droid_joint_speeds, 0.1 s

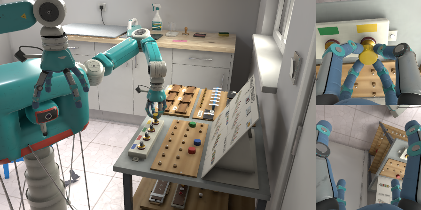R joints 142 42 -101 71 139 -99 -35, 438 -87 1157, 0 0 -100, 0 100 0, 126, tips 0 -73 123, 72 0 123, 0 72 123, -72 0 123. L joints 58 111 -56 132 -75 76 -164, 311 422 870, -1 -1 -100, -92 38 1, 26, tips 0 19 122, 20 0 122, 0 -20 122, -19 0 123. Torso joints 320. Base. Camera 1072 -431 1450, -60 68 -42, 75 67 2

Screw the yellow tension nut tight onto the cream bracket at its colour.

[0.00, 0.00, 0.00, 0.00, 0.00, 0.00, 0.00, 0.00, 0.000, 0.000, 0.000, 0.000, 0.000, 0.000, 0.000, 0.000, 0.000, 0.000, 0.000, 0.000, -0.01, 0.00, 0.01, 0.00, 0.01, 0.00, 0.35, 0.81, 0.000, 0.020, 0.010, 0.010, 0.000, 0.010, 0.000, -0.010, 0.010, -0.030, 0.000, 0.010, 0.000, 0.000, 0.000, 0.00]
